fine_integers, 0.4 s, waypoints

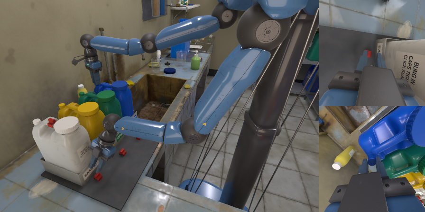R 726 -226 617, 1 0 -100, -77 63 0, 26. L 592 199 412, 37 29 -88, 90 -36 26, 27. Base. Camera 261 671 1039, 9 -84 -53, -99 -10 -1
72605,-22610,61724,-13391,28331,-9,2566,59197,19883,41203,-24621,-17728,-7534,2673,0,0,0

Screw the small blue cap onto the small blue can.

72625,-22658,61694,-4686,30958,-18,36,59366,19356,40082,-24582,-17838,-7540,2673,-6,-3,1
